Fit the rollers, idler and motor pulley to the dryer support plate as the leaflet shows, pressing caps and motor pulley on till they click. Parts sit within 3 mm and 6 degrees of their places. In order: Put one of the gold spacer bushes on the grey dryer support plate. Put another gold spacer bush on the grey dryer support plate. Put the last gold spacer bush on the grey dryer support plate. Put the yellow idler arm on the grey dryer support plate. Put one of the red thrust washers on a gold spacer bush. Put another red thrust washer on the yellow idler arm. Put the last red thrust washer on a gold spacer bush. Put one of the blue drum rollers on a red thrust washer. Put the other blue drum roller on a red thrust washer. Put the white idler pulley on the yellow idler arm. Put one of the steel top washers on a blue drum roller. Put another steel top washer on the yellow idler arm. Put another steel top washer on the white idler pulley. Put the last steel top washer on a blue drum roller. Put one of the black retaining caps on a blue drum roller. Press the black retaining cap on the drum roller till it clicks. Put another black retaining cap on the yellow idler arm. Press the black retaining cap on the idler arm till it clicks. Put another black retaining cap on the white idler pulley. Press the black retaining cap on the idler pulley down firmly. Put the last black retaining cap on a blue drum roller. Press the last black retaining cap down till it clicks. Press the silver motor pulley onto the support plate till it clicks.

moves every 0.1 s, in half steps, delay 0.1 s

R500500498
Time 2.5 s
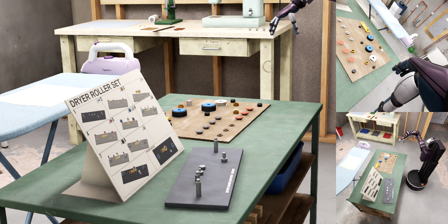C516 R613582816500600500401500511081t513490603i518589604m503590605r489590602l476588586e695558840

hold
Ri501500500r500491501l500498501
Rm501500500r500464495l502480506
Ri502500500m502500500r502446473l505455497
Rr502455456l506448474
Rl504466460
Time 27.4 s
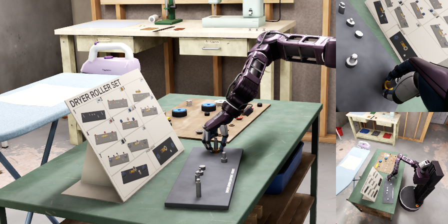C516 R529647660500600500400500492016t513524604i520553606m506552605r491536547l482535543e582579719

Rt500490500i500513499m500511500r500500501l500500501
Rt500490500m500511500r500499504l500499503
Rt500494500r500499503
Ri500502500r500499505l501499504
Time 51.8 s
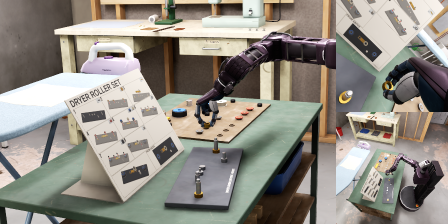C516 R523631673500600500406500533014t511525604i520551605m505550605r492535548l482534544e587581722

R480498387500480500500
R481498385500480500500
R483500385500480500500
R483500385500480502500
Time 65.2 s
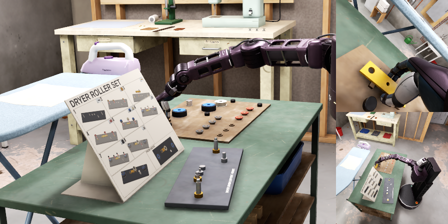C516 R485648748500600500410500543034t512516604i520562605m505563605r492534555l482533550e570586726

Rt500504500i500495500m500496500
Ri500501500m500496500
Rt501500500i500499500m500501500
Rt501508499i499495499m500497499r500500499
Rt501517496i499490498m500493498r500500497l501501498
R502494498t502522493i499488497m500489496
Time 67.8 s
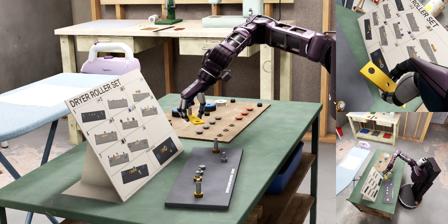C516 R513623665500600500403500474026t512520604i519559605m505559605r491536547l482535543e572566727

R514498431500482500500
R511500451500488500500
R506498472
hold
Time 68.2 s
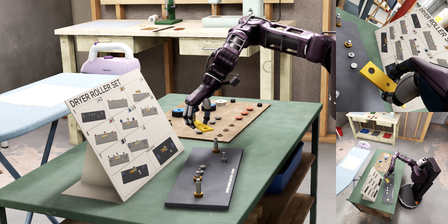C516 R516624650500600501408500462026t512520604i519559605m505559605r491536547l482535543e566565719

R502498498498500500500
hold
hold
B499503495
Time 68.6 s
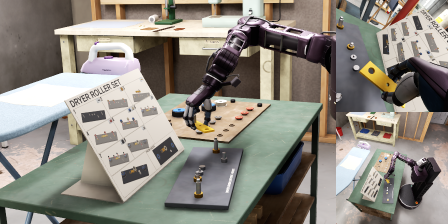C516 R517624649500600500408500461026t512520604i519559605m505559605r491536547l482535543e565566719

B497512482
B495524464
B494534449
B493539441
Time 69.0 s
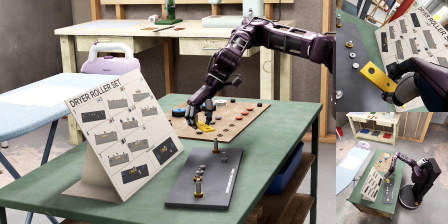C516 R519624651500600499406500467026t512520604i519559605m505559605r491536547l482535543e571566717

B492539440
B493535446
B495527459
B497515477
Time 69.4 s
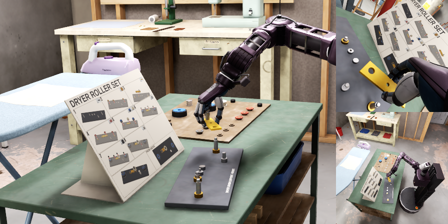C516 R526623654500600500401500483026t512520604i519559605m505559605r491536547l482535543e589566712

hold
hold
hold
hold
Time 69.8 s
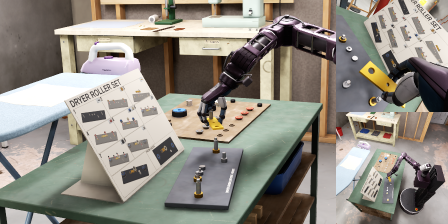C516 R528624656500600500401500487026t512520604i519559605m505559605r491536547l482535543e593566710

hold
hold
hold
R495500482500504500500
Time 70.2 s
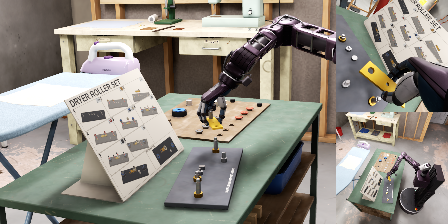C516 R528624656500600500401500487026t512520604i519559605m505559605r491536547l482535543e593566710

R490504461500508500500
R483508441500514500500
R478512429500518500500
R475514414502520500500e430502424
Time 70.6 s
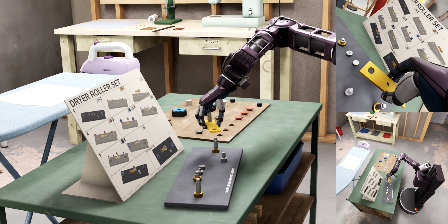C516 R525625649500600499400500493026t512520604i519559605m505559605r491536547l482535543e587566705

R473516406502522500500e429506412
R472518402500524502500e433506402
R471522406500524502500e442496395
R476528423500518500500e455502405
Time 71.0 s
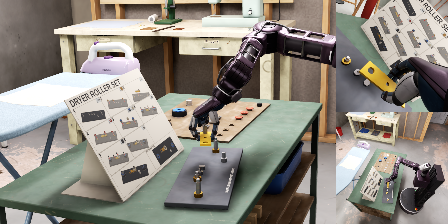C516 R519629630500600500400500509026t512520604i519559605m505559605r491536547l482535543e572568688

R482532437500514500500e468516426
R490534461500508502500
R497530480500504502500
R500518494
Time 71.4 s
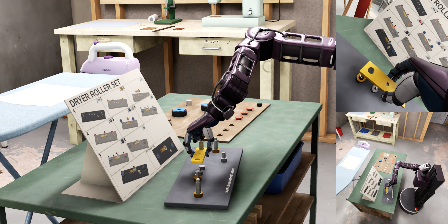C516 R515636617500600500402500520026t512520604i519559605m505559605r491536547l482535543e565570672

R502508498
hold
hold
Ri500489497m499488495r500501500
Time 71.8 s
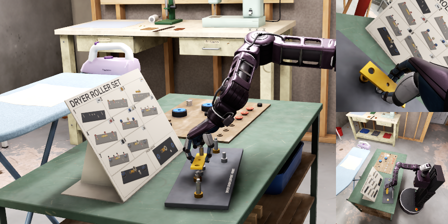C516 R515638617500600500402500520026t512520604i519559605m505559605r491536547l482535543e565572671

hold
hold
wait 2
R502500500
hold
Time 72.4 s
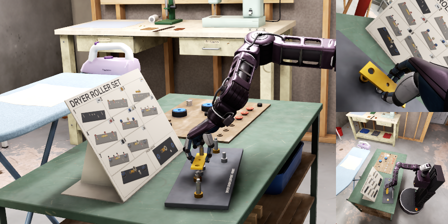C516 R515638617500600500402500520026t512519604i521558605m504558605r491536547l482535543e565572671

hold
hold
R502504498500502498500
R502510500
R502514500
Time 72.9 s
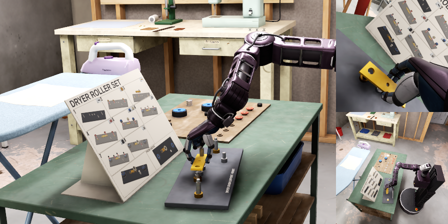C516 R515640617501600500402501521026t512519604i521558605m504558605r491536547l482535543e565573671

R502512500
R502512498
R502512498
R502512498
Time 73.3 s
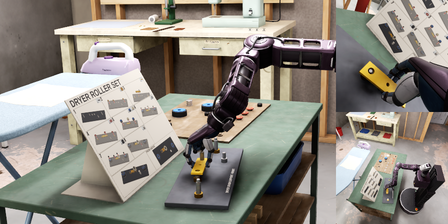C516 R515642617501600500402501521026t512519604i521558605m504558605r491536547l482535543e564575671

R502510498
R502508498
R502506498
R502504498
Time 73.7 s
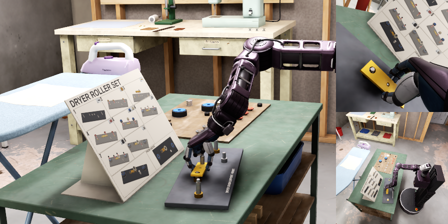C516 R515645617501600500402501521026t512519604i521558605m504558605r491536547l482535543e564577671

hold
hold
Rt501517495i499492498m500492497
R502500500498500500500t500506499i500497500m500497499
Rt500499500i500501500m500501500
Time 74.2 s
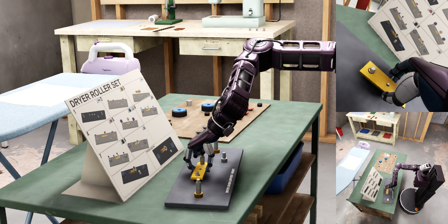C516 R515646617501600500402501521027t512519604i521559605m504559605r491536547l482535543e564577670

R502498498500500500500t500497500i500503500m500503500
Rt500495500i500505500m500505500
Rt500493500i499507500m500507500r500498502l501498502
Rt500495500i499505500m501505500r500499502l500499502
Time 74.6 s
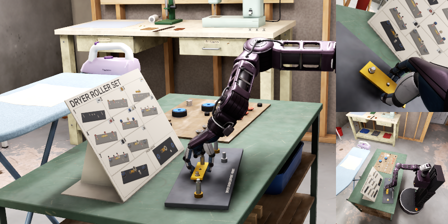C516 R515646617501600499402501521035t512515604i521563606m504563605r491536547l482535543e564577671

Rt500498500i499502500m501502500r500498505l500498505
R500496500l500499503
R500480500l500500501
R502460502r500500502l501500501e504466504
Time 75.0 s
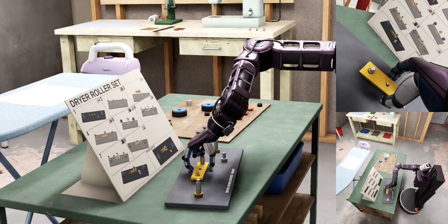C516 R515645617501600499402501521042t512512604i520566606m505566605r491534552l482533547e564577671

R507442514500498500500
R514434533r500500502
R522448563502494502500r500500502l500500501
R529468588502492502500l500500501
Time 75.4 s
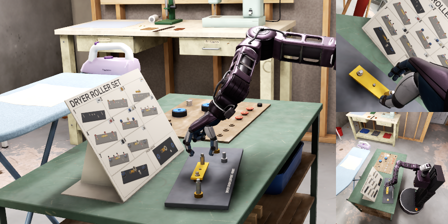C516 R517633622501600499402501520041t512512604i520566606m505566605r491534554l482533548e566569675

R532486600500490500500l500500501e555486597
R534496602500490500500l500500501e561488592
R534500602502490500500
R534500602502492498500
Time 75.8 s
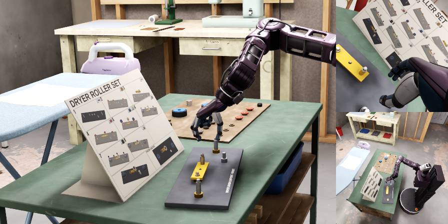C516 R523631643499600500401499513041t512512604i520566606m505566605r491534555l482533549e577565694

R534500602500492498500
R534500602500490498500e588500573
R534500604500490500500e592500565
R534502602500490500500e591504555
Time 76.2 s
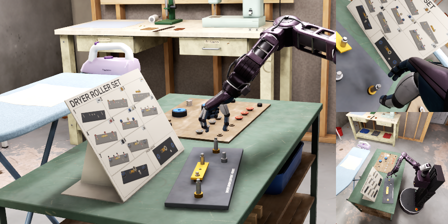C516 R530631665500600500400500506041t512512604i520566606m505566605r491534555l482533549e594566711

R534504602500490500500
R532506602500490500500
R534508602502492500500
R534508602502492500500
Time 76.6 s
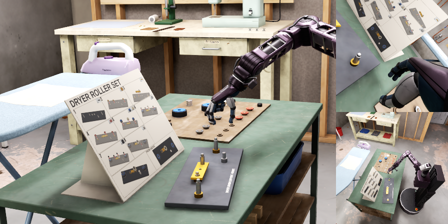C516 R538632687500600499400500499041t512512604i520566606m505566605r491534555l482533549e613568722

R532508602500490498500
R532508602500490498500
R532508602502490500500
R534510604502490500500
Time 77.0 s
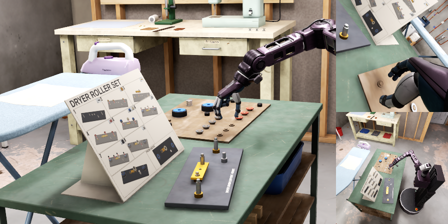C516 R545634709500600499400500492041t512512604i520566606m505566605r491534555l482533549e629572726

R534510604502490500500
R532508602502490500500
R532510600502490500500
R532512598502490500500
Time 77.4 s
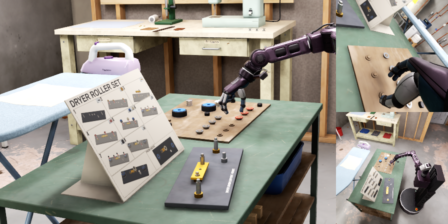C516 R552636731500600500401500485041t512512604i520566606m505566605r491534555l482533549e638576727

R529518590502490500500
R524522573500492500500
R515526549
R509526527502498500500
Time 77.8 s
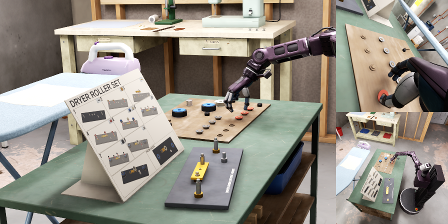C516 R558640748500600499402500479041t512512604i520566606m505566605r491534555l482533549e637579727

R503518510
hold
hold
hold
hold
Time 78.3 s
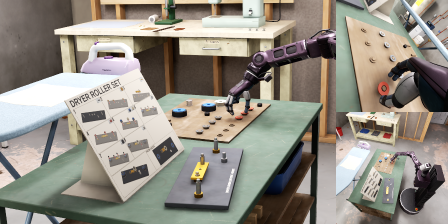C516 R558644751500600500402500479041t512512604i520566606m505566605r491534555l482533549e635581727

hold
R500498496
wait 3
R500512500
R502524500
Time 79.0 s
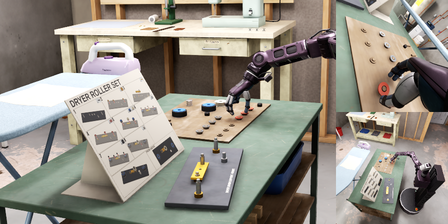C516 R558643751500600500402500479041t512512604i520566606m505566605r491534555l482533549e636581727

R502526500
R500516500
R500508498
hold
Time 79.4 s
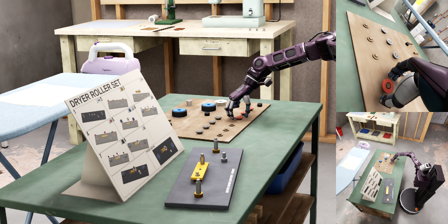C516 R558648751500600500402500479041t512512604i520566606m505566605r491534555l482533549e634582727

hold
hold
Rt500505500i500495500m500495500
hold
Rt500505500i500494500m500495500
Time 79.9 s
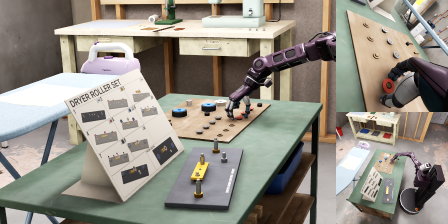C516 R558649751500600500402500479037t512514605i520564606m505564605r491534555l482533549e634583727

Rt500504500i500494500m500495500
Rt500504500i500494500m500495500
Rt500504500i500494500m500495500
Rt500504500i500494500m500495500
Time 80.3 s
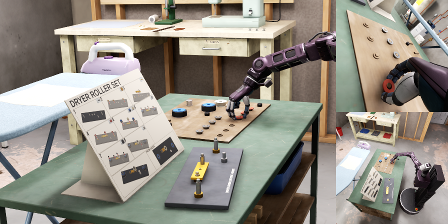C516 R558649751500600500402500479026t513519605i520557606m505558605r491534555l482533549e634583727

Rt500501500i500498500m500499500
R500498498t500505499i500497499m500498499r500500499
Rr500500498l501500498
R500488494t500507499i499495499m500496499
R499468490r500500498
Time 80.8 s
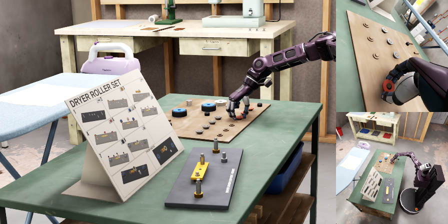C516 R558649751500600500402500479024t513520605i520555606m505556605r491534554l482533549e634583727

R493452474500498500500r500500498l500501498
R487446447500494500500t501507499
R480454421500492500500
R476468400500492500500r500501499
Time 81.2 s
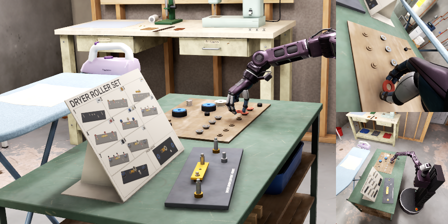C516 R557641746500600500403500477023t512519605i520554606m505556605r492534552l482534546e637580727

R472480390500492500500
R470486386500490500500e480478497
R470488386498490500500e468476498
R470488386498490500500e462476496
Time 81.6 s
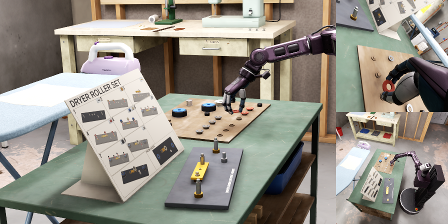C516 R551636724500600501404500471023t512519605i520554606m505556605r492535551l482534546e637577727

R472492386498490500500
R472490386500490500500
R470488386500490500500
R470488388500490500500
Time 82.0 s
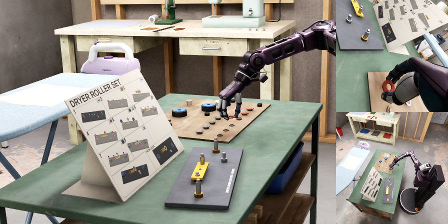C516 R545634701500600500407500464023t512519605i520554606m505556605r492535551l482534546e628572726

R472490388498490500500
R472492386498490500500e423480474
R472492386500490500500e420478467
R472492386500490500500e420480461
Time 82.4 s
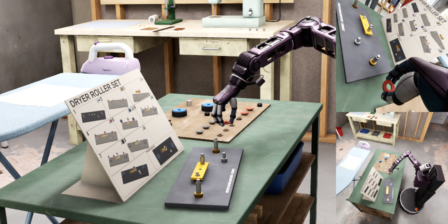C516 R538632678500600500409500458023t512519605i520554606m505556605r492535551l482534546e613568722

R472492388500490500500e420486455
R470492388498490500500e421490449
R470494388498490502500e421496443
R472494388500490502500e424494436
